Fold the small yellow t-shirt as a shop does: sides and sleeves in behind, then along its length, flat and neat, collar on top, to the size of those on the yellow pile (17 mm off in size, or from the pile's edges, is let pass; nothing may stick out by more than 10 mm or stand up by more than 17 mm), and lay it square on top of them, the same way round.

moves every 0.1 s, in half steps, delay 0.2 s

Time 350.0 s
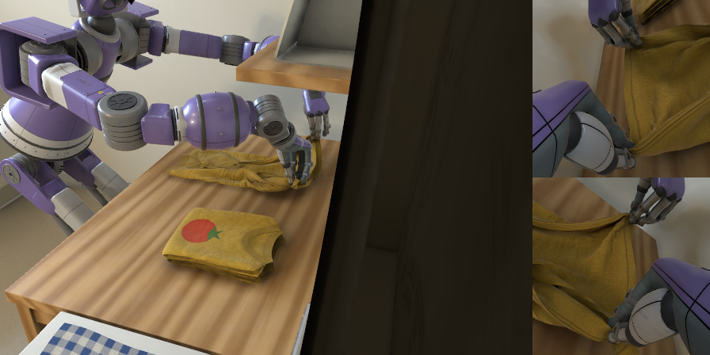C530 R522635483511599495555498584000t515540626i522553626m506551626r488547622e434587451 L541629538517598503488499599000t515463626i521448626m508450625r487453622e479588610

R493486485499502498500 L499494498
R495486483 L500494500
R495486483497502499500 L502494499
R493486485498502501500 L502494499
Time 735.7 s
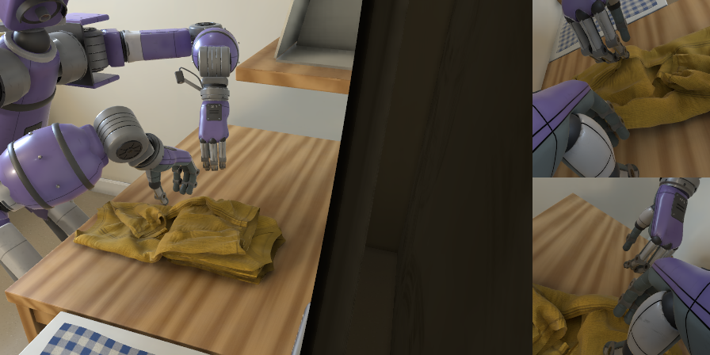C530 R454619435504599510550490586030t515525624i521569625m504569625r488570621e377594380 L473620476499598520493480598030t515476624i521431626m504431626r488430622e462571563

R442490464489522510500e440466477 L514494485497496497500
R442490464489522510500e441466481 L516492484497498497500
R445490465488520508500 L518492484499498496500
R445490465490520507500 L518494484498496494500
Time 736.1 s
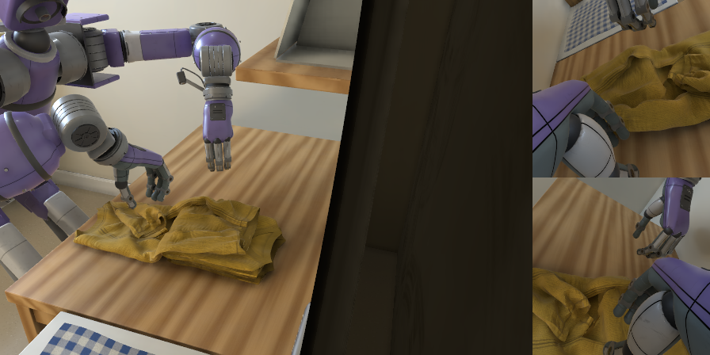C530 R442617427499600500564501577030t515525624i521569625m504569625r488570621e364587375 L476619473502598518490482598030t515476624i521431626m504431626r488430622e463571561

R448492468492520509500 L516494484498496494500e502488487
R450494470493518511500 L514494485499498496500
R455494472492516509500 L513494487499498496500
R460496475492516509500 L513496487499496496500
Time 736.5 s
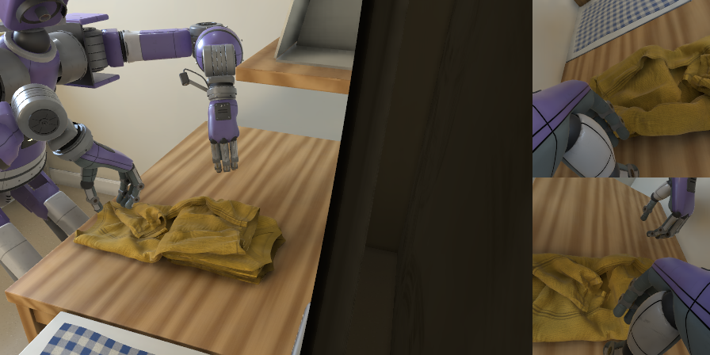C530 R429615419492599493575510566030t515525624i521569625m504569625r488570621e351582373 L480617470505598517487484598030t515476624i521431626m504431626r488430622e464569558

R466496479494514508500 L513494487
R471496482496510506500 L510496491499498498500
R479496486497508505500 L508496493
R487498492499506503500 L504498494499500498500
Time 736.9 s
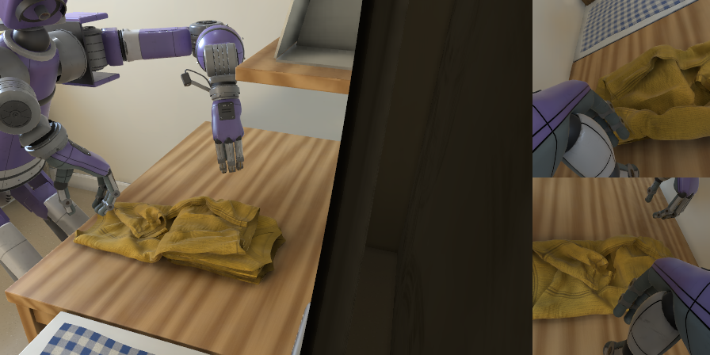C530 R421614414486598490581518556030t515525624i521569625m504569625r488570621e344579373 L483616467506598517485484598030t515476624i521431626m504431626r488430622e464568555

R492500496 L503498497
R497500499
hold
hold
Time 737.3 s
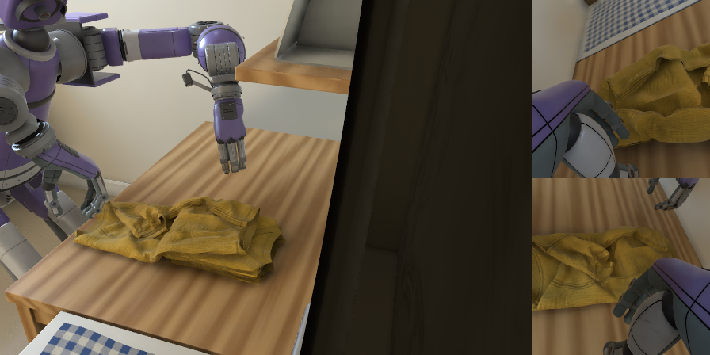C530 R418613412484598489582519553030t515525624i521569625m504569625r488570621e341578374 L484616466507598516484485598030t515476624i521431626m504431626r488430622e464568555

R501504504
R502506508502500499500
R506510513503498497500
R508514518504496494500
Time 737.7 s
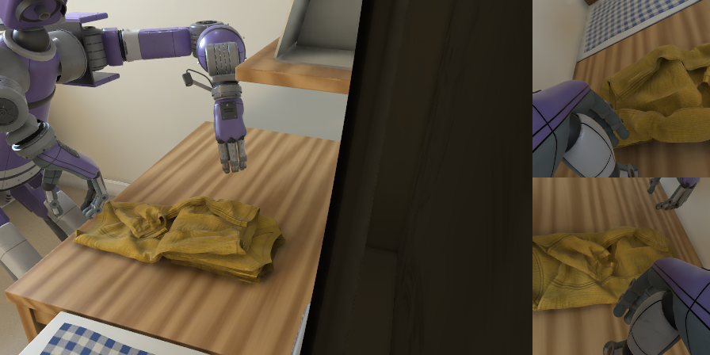C530 R418614413484598490582519553030t515525624i521569625m504569625r488570621e342578374 L484616466507598516484485598030t515476624i521431626m504431626r488430622e464568555

R512520524508496491500
R513524527510496491500
R514524529510494491500
R515528535509494489500
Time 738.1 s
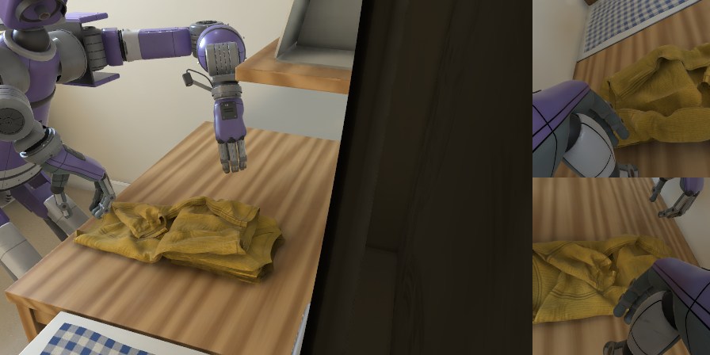C530 R421618418490599494582512557030t515525624i521569625m504569625r488570621e342580374 L484616466507598516484485598030t515476624i521431626m504431626r488430622e464568555

R517530534509494489500
R517530534511494488500
R515528535511494488500
R515526535511494490500
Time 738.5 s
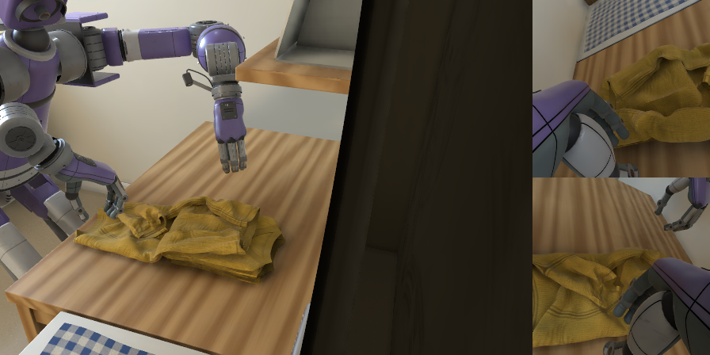C530 R425624426498600502579501561030t515525624i521569625m504569625r488570621e343583374 L484616466507598516484485598030t515476624i521431626m504431626r488430622e464568555

R515526533511494490500
R515526529510494491500
R512522525508494493500
R511516520506496494500
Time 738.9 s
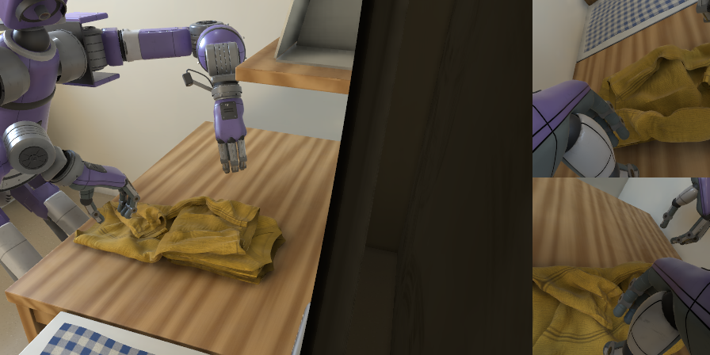C530 R428630433505599510576490564030t515525624i521569625m504569625r488570621e345587374 L484616466507598516484485598030t515476624i521431626m504431626r488430622e464568555

R506512513504498494500
R503508510
R502504506
hold
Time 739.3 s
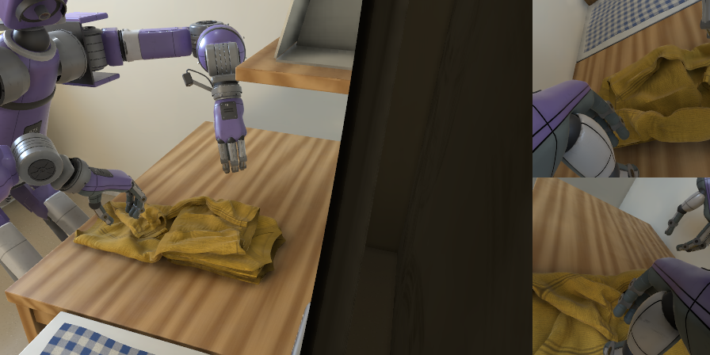C530 R430633437508599513574485565030t515525624i521569625m504569625r488570621e346590375 L484616466507598516484485598030t515476624i521431626m504431626r488430622e464568555

hold
hold
R507500508501496502500
R516500522499492503500
R527500538497488505500
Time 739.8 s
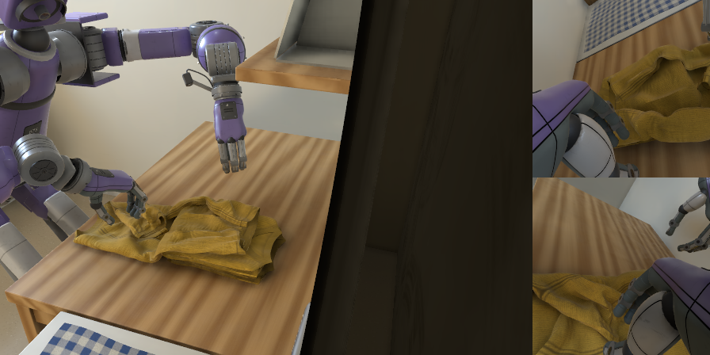C530 R430633437508599513574486565030t515525624i521569625m504569625r488570621e348591375 L484616466507598516484485598030t515476624i521431626m504431626r488430622e464568555

R534500548498484507500e581526510
R538500553496482508500e591522515
R535500552496482508500
R529502545496486506500
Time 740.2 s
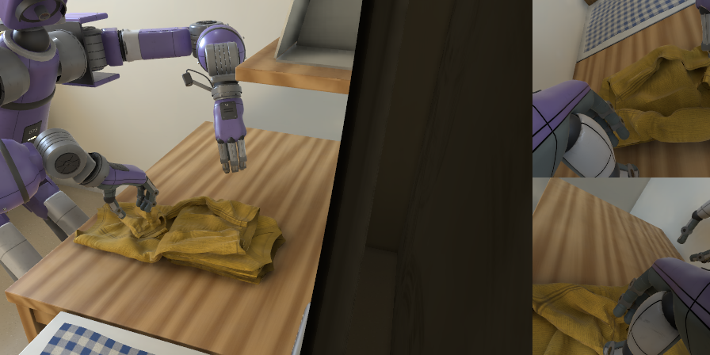C530 R436633446502599512567489573030t515525624i521569625m504569625r488570621e364596377 L484616466507598516484485598030t515476624i521431626m504431626r488430622e464569555

R521504533495490504500
R514508517495494504500
R507516508495498504500
R503524503497500503500
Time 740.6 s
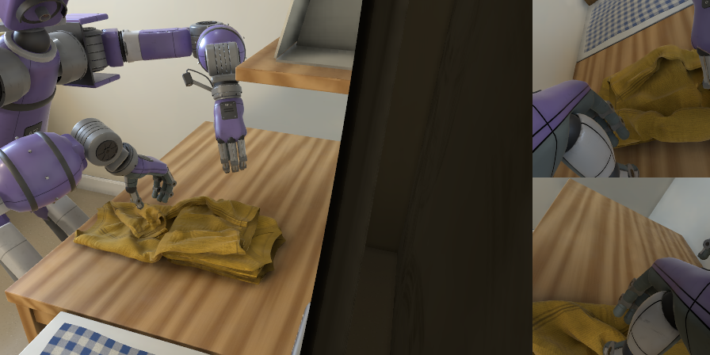C530 R441634454497600508560495580030t515525624i521569625m504569625r488570621e376599382 L484615466507598516484485598030t515476624i521431626m504431626r488430622e464569555

R503530503497500503500
R503526501
R500518500498500501500
R500510500
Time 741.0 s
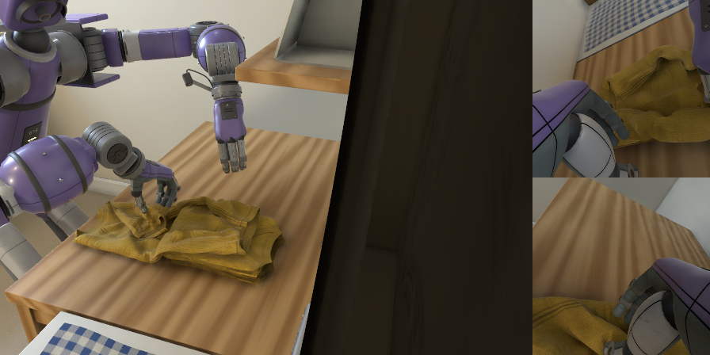C530 R442639455494600506560499580030t515525624i521569625m504569625r488570621e378601383 L484616466507598516484485598030t515476624i521431626m504431626r488430622e464569555

hold
hold
hold
Rt500504500i500495500m500496500r500496500
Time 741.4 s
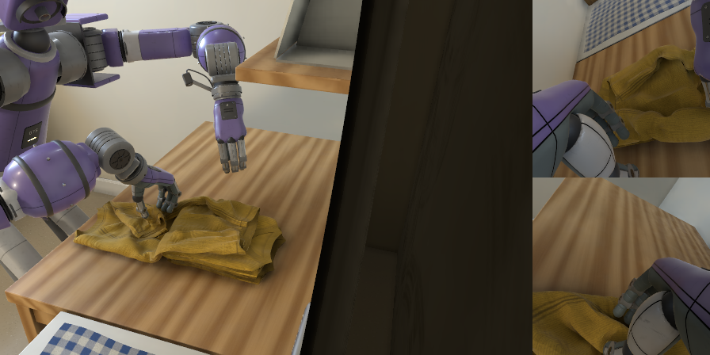C530 R442641455494600505560500580030t515525624i521569625m504569625r488570621e378602383 L484616466507598516484485598030t515476624i521431626m504431626r488430622e464569555

hold
Rt500504500i500495500m500495500r500496500
Rt500504500i500495500m500495500r500496500
Ri500495500m500495500r500496500
Rt500503500i500495500m500495500r500496500
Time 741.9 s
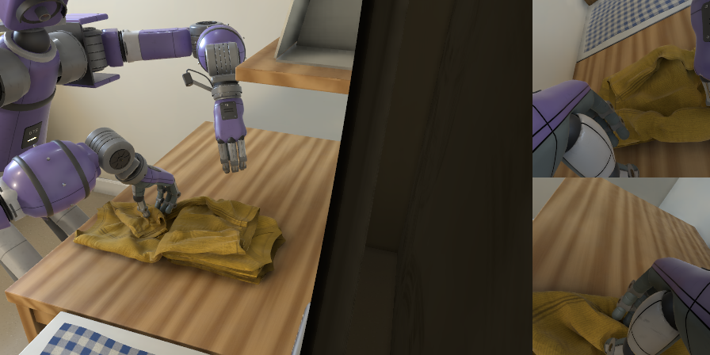C530 R442641455494600505560500580020t515529624i521564625m504564625r488566621e378602383 L484616466507598516484485598030t515476624i521431626m504431626r488430622e464569555

Rt500503500i500494500m500495500r500496500
Rt500504500i500495500m500495500r500496500
Ri500494500m500495500r500496500
Rt500504500i500494500m500495500r500496500
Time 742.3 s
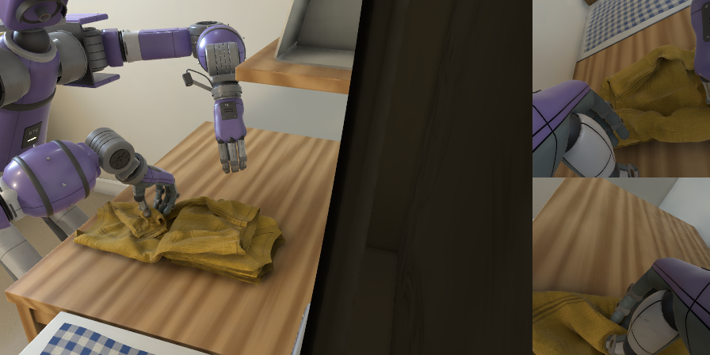C530 R442641455494600505560500580010t515533624i521557626m504558625r488561621e378602383 L484616466507598516484485598030t515476624i521431626m504431626r488430622e464569555

Rt500504500i500494500m500495500r500496500
Rt499504500i500493499m500495500r500496500
Rt499504500i500494498m500495500r500495500
Rt500505500m500495500r500495500
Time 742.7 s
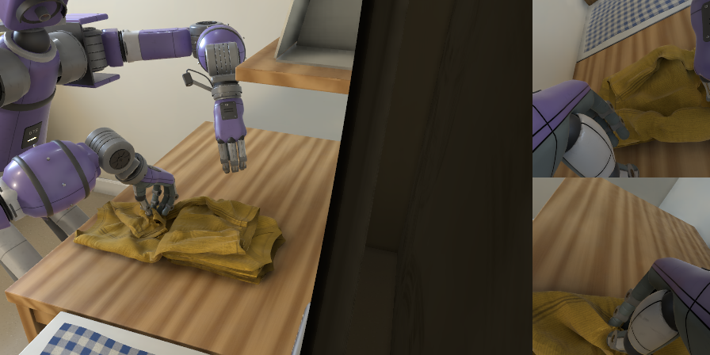C530 R442641455494600505560500580000t515536624i521551626m504552626r488556621e378602383 L484616466507598516484485598030t515476624i521431626m504431626r488430622e464569555

Rt500507500r500495500
Rr500495500
Rt502515495i499492497m500495497r500496500
Rt503529487i498483493m501490495
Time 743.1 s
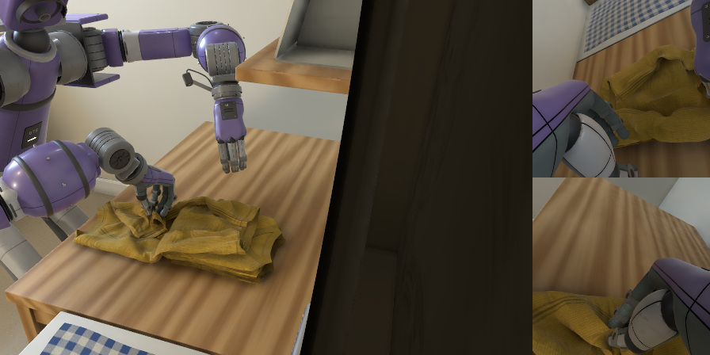C530 R442641455494600505560500580000t515537626i522550626m504549627r488550622e378602383 L484616466507598516484485598030t515476624i521431626m504431626r488430622e464569555

Rt506540477i496476488m501486492
hold
hold
hold
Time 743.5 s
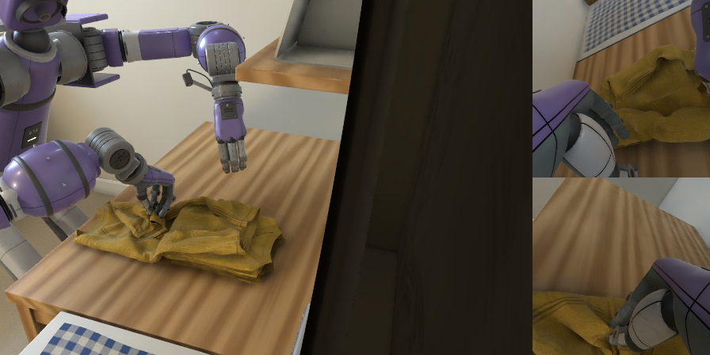C530 R442641455494600505560500580000t515539625i521549625m505548626r488547622e378602383 L484616466507598516484485598030t515476624i521431626m504431626r488430622e464569555

Ri496477488
Rt505539479
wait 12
R501494502 L501502502
R501486504502500499500
R504478505503500497500 L504502505498500501500
R505472509505500496500 L506502506
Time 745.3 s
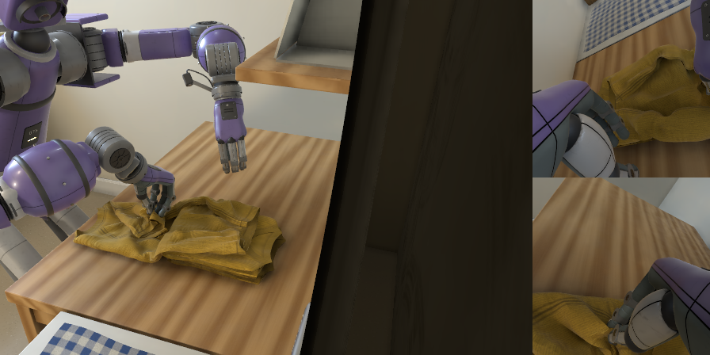C530 R442639455494600506560499580000t515539625i522549625m505548626r488547622e378601383 L484616466507598516484485598030t515476624i521431626m504431626r488430622e464569555

R506468511507500496500 L509502508498500501500
R506468513506500494500 L511502507
R508470512506500494500 L511504509498500501500
R509476514507500496500 L512506511496502501500
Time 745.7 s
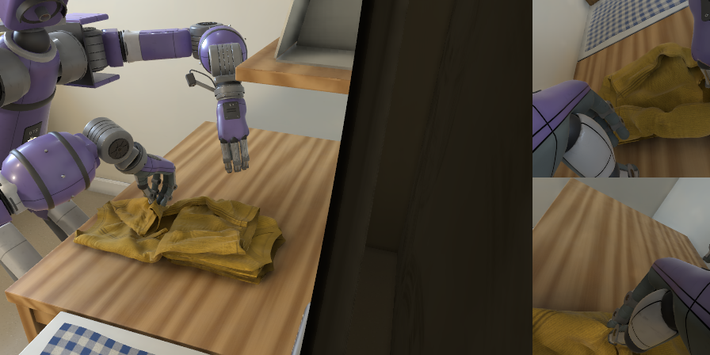C530 R444633458498599510560493580000t515539625i522549625m505548626r488547622e379600383 L486616468507599515484486598030t515476624i521431626m504431626r488430622e464570556

R508482518507500496500 L513506515496502501500
R509486522505500496500 L515504514496502501500
R511488528505500496500 L515504514
R513488534505502496500e522498510 L515506514496502501500
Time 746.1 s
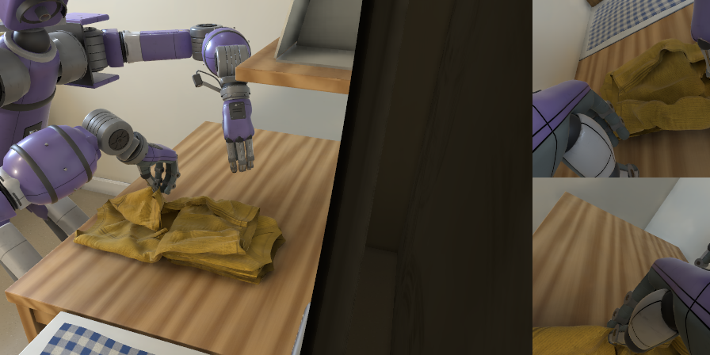C530 R446629462501599514560488579000t515539625i522549625m505548626r488547622e381600384 L489617471506599512486489598030t515476624i521431626m504431626r488430622e463571559

R514490536505502496500 L516506516
R514492536505500496500 L515506514496500501500
R513496534507500496500 L515506514496500501500
R510498532506500494500 L515506514496502501500
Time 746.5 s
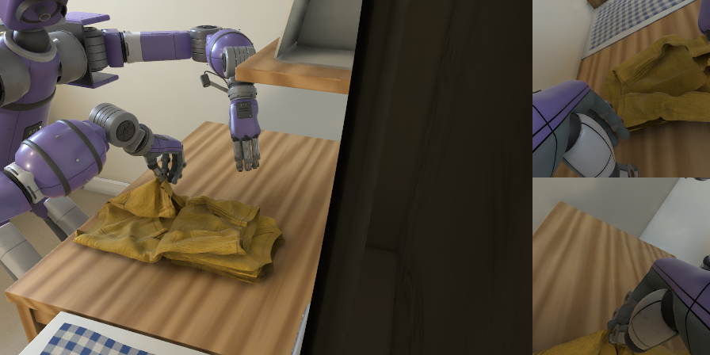C530 R449626470504598518560483578000t515539625i522549625m505548626r488547622e386601387 L492619474505599510487491599030t515476624i521431626m504431626r488430622e463573562

R508502533505500496500 L513504513
R507504529505500496500 L512504511498502501500
R509508529506500494500 L512504511e497498509
R507514527507500496500 L512504511498500501500e497498509
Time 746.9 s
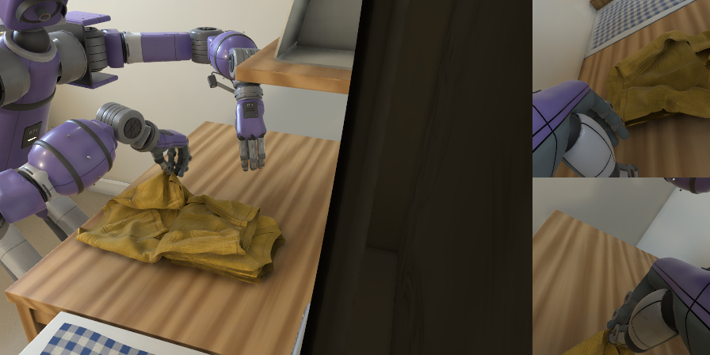C530 R451626477507597522559478578000t515539625i522549625m505548626r488547622e389603390 L495620476505600508488493599030t515476624i521431626m504431626r488430622e462575564

R505518528505500496500 L509502508498500501500e497500509
R504518526504500494500 L506504506498500501500
R504518526505500496500 L506502504
R504518526505500496500
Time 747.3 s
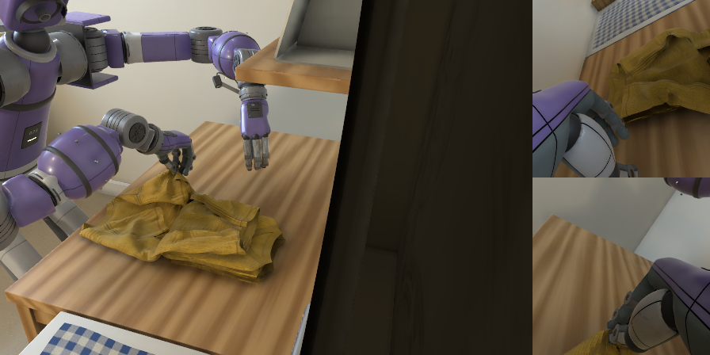C530 R452630483510596526558473577000t515539625i522549625m505548626r488547622e391608393 L497620478504600506488494599030t515476624i521431626m504431626r488430622e462574566

R505520523505500496500 L501502502
R505522522505500496500
R505524522505500496500
R505524522503500497500
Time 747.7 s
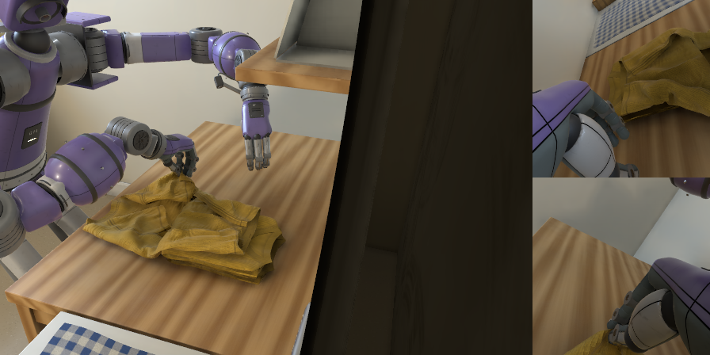C530 R453634488512595530557469576000t515539625i522549625m505548626r488547622e391612396 L497621479504600506488495599030t515476624i521431626m504431626r488430622e462575566

R503518516503500497500
R502512512
hold
R501502502
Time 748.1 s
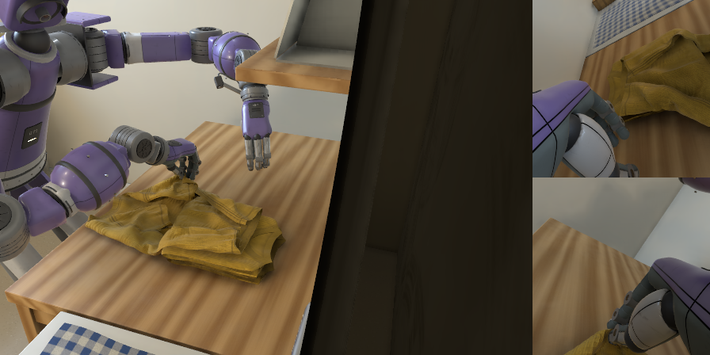C530 R454638492514594532557466575000t515539625i522549625m505548626r488547622e391616399 L497621479504600506488495599030t515476624i521431626m504431626r488430622e462575566

hold
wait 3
R501494497
R501488496
R498480494
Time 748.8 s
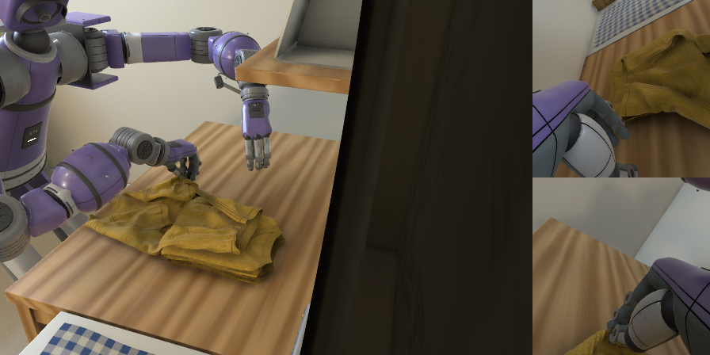C530 R454638492514594532557466575000t515539625i522549625m505548626r488547622e391616399 L497621479505600506488495599030t515476624i521431626m504431626r488430622e462575566

R498474492
R498470492
R497468490
R498468488e502476487
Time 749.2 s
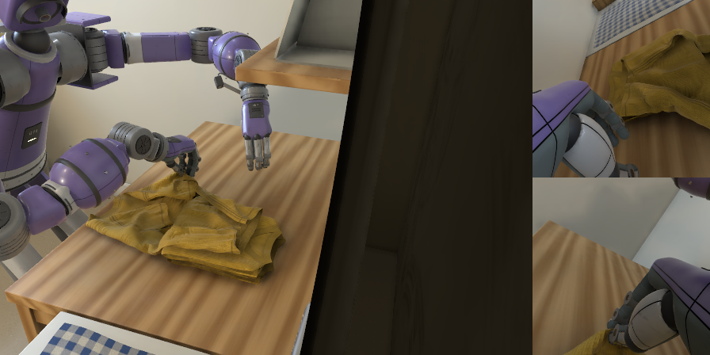C530 R454634491514594532557466575000t515539625i522549625m505548626r488547622e392613398 L497621479505600506488495599030t515476624i521431626m504431626r488430622e462575566

R498470488
R498472486
R496476482
R497476478
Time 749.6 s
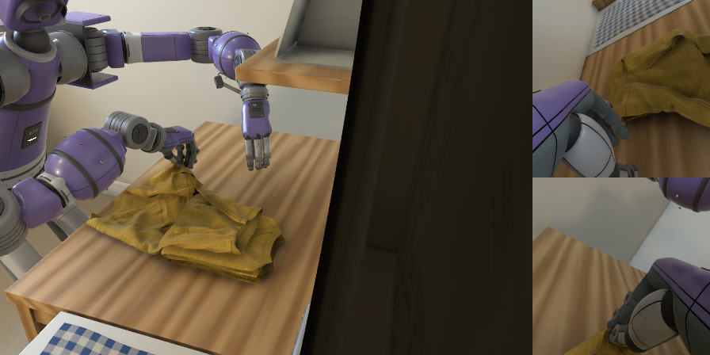C530 R453627488514594532557466575000t515539625i522549625m505548626r488547622e392609395 L497621479504600506488495599030t515476624i521431626m504431626r488430622e462574566

R498474475
R498476473
R499480477
R500484481
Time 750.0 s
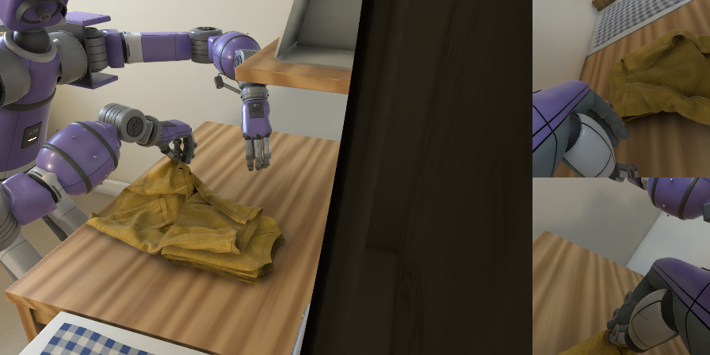C530 R453621483514594532557466575000t515539625i522549625m505548626r488547622e390605392 L497621479504600506488495599030t515476624i521431626m504431626r488430622e462575566

R500490487
hold
R499498498
hold
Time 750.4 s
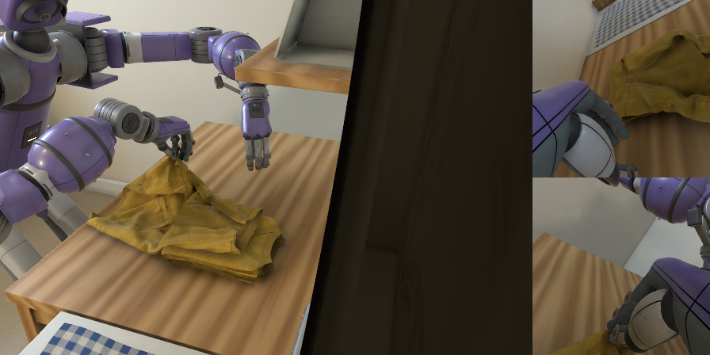C530 R453618480514594532557466575000t515539625i522549625m505548626r488547622e389604390 L497621479504600506488495599030t515476624i521431626m504431626r488430622e462574566

hold
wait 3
L499502498496502501500
L499504496494504500500
L501506496489506499500
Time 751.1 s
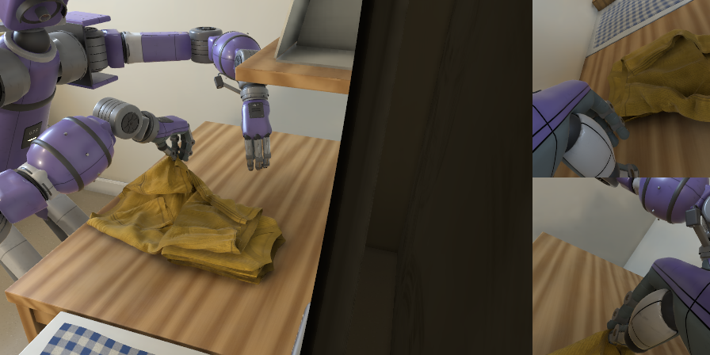C530 R453618479514594532557466575000t515539625i522549625m505548626r488547622e389604390 L497621478504600505489496599030t515476624i521431626m504431626r488430622e462575566

L502510493484508501500
L503514491479510500500
L503516489477512501500
L500518487473514502500
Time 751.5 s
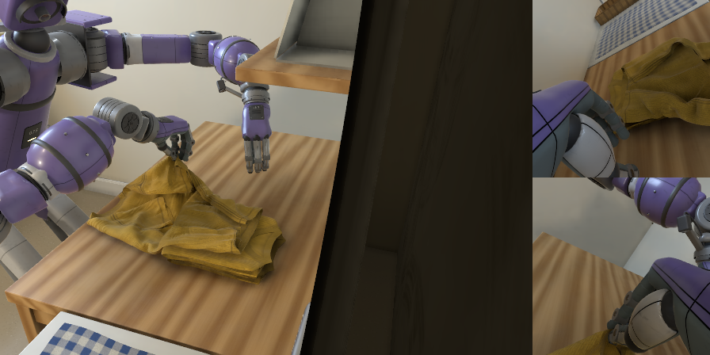C530 R453618479514594532557466575000t515539625i522549625m505548626r488547622e389604390 L497623476504600493495507600030t515476624i521431626m504431626r488430622e461579568

L501522485472516503500
L503524484470516503500
L503524482468516504500
L503524482468516504500
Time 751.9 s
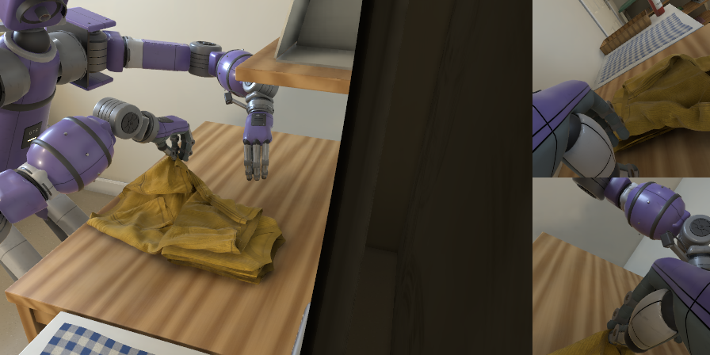C530 R453618480514594532557466575000t515539625i522549625m505548626r488547622e389604390 L498627473500596473506527596030t515476624i521431626m504431626r488430622e459588568

L504524480470516505500
L503524478473516507500
L502522479475516506500
L500520481477514505500
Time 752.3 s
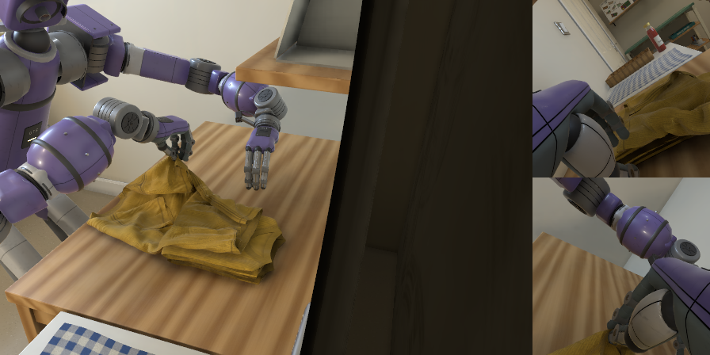C530 R453618479514594532557466575000t515539625i522549625m505548626r488547622e389604390 L498632467492587452515549586030t515476624i521431626m504431626r488430622e458600563

L500518481478512505500
L500514479485510505500
L500512479489508504500e503508463
L500508479492506502500
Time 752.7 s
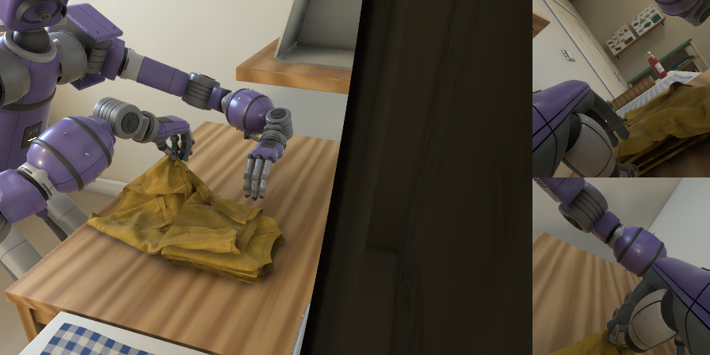C530 R453618480514594532557466575000t515539625i522549625m505548626r488547622e389604390 L498635463483578440521562575030t515476624i521431626m504431626r488430622e458607554

L497506478494506502500
L495506477496504501500
L495506477496504501500
L497506478
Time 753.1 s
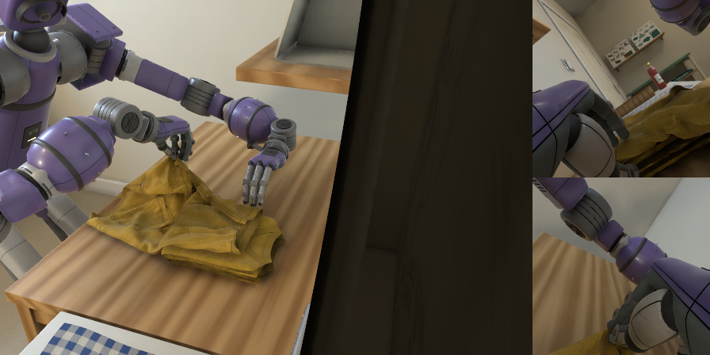C530 R453618479514594532557466575000t515539625i522549625m505548626r488547622e389604390 L497637458479575437523566571030t515476624i521431626m504431626r488430622e458607547

L498504480498502501500
L498502486498502501500
L497502490
hold
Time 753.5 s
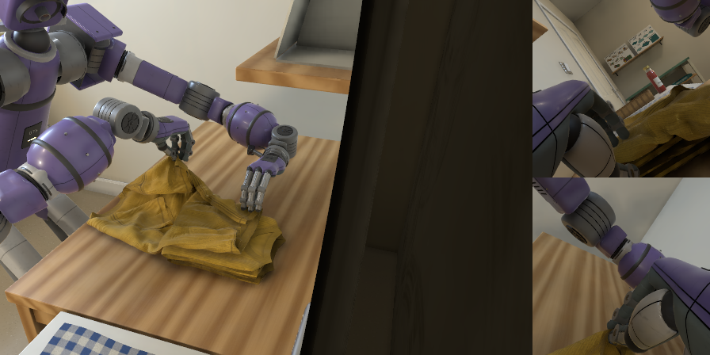C530 R453618479514594532557466575000t515539625i522549625m505548626r488547622e389604390 L496638453478573436524568569030t515476624i521431626m504431626r488430622e458608542

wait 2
L503498501t500497500i500503500m500504500r500503500
L503496501t500494500i500505500m500506500r500505500
L501496502i500505500r500506500
L501496504t500495500i500506500m500506500r500506500
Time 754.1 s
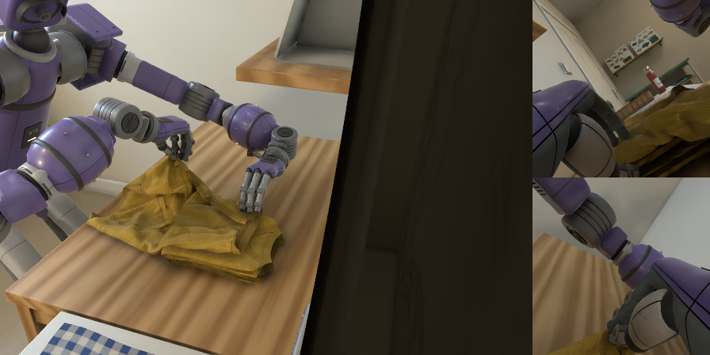C530 R453618479514594532557466575000t515539625i522549625m505548626r488547622e389604390 L497638453478573436524568569027t515474624i521432626m504433626r488432622e458608542

L501496504t500496500i500506500m500506500r500506500
L501496504t500496500i500506500m500506500r500506500
Lt500496500i500506500m500506500r500506500
L500498500t500495500i500506500m500506500r500506500
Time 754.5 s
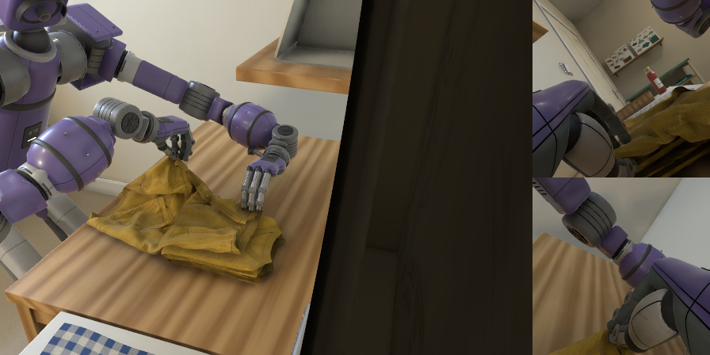C530 R453618479514594532557466575000t515539625i522549625m505548626r488547622e389604390 L497637454478573436524568569014t515468624i521439626m504440626r488439622e458608542

L500498500t500495500i500506500m500506500r500506500
Lt500495500i500507500m500506500r500506500
Lt500494500i500507499m500507499r500506500
L502500499t500493499i500508498m500507498r500506499
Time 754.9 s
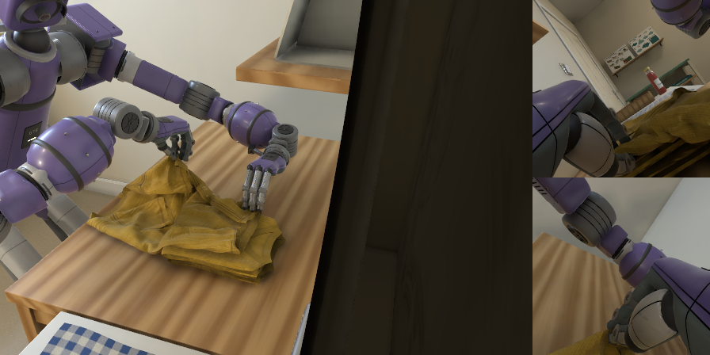C530 R453618479514594532557466575000t515539625i522549625m505548626r488547622e389604390 L497636454478573436524568569004t515464625i521445626m504446626r487446622e458608543

Lt500494499i499504499m500504498
L499500498t502480493i498512495m501508496
Lt504466485i497519491m502512494r500501500
Lt506457477i497525487m502515492
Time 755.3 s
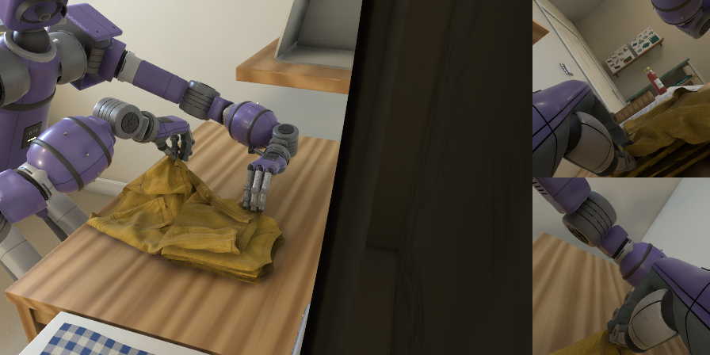C530 R453618479514594532557466575000t515539625i522549625m505548626r488547622e389604390 L497636454478573436524568569001t515465626i521448626m503449627r487453621e458607542

hold
Lt505459478i496525488
hold
hold
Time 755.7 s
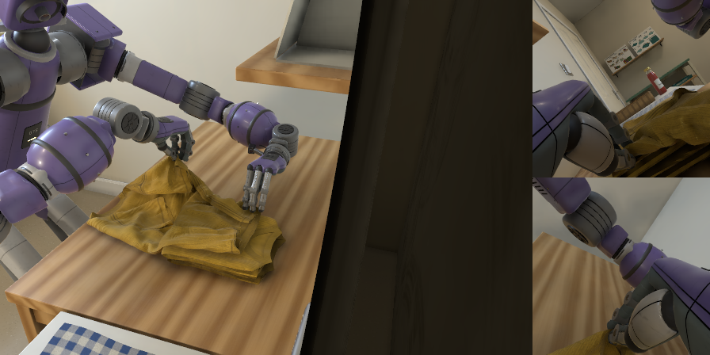C530 R453618479514594532557466575000t515539625i522549625m505548626r488547622e389604390 L497636454478573436524568569000t515463625i522448626m504449627r487453621e458607542

Lt505458477i496526487
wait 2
R501500502 L501500502
R501502504
R502504508 L501500504
R504506511 L501500504
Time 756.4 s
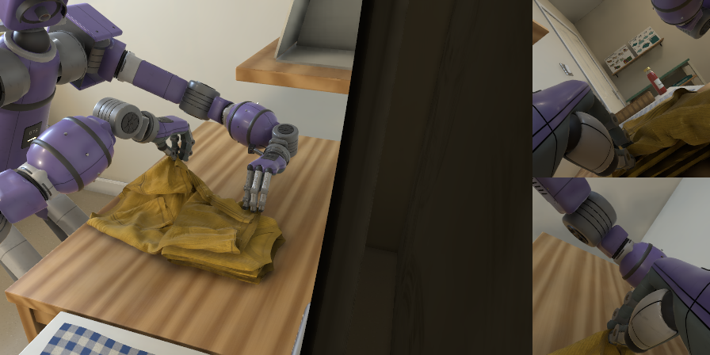C530 R453618480514594532557466575000t515539625i522549625m505548626r488547622e389604390 L497636454478573436524568569000t515463625i522448626m504449627r487453621e458607542

R503508516 L504500505
R504508518 L504500505
R505510517 L502498506
R504510520 L502498508
